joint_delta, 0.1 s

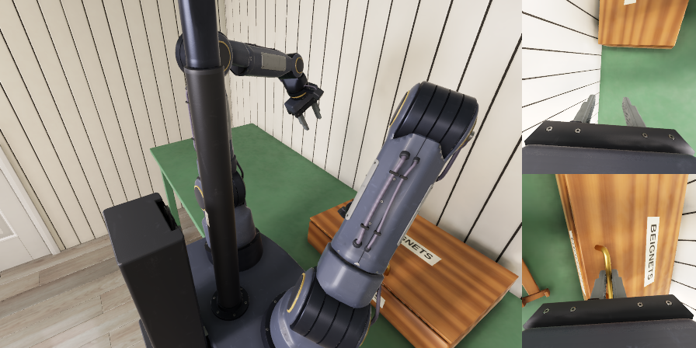R joints -34 38 -8 134 -113 28 46, 398 -82 149, 50 -1 -87, 87 -3 50, 10. L joints -89 18 -106 103 10 48 -114, 466 299 415, 50 -1 -87, -87 2 -50, 49. Torso joints 593. Base. Camera -181 -370 794, 46 70 -55, 84 -55 -1

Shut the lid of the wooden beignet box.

R504507503501490504508491 B500500500
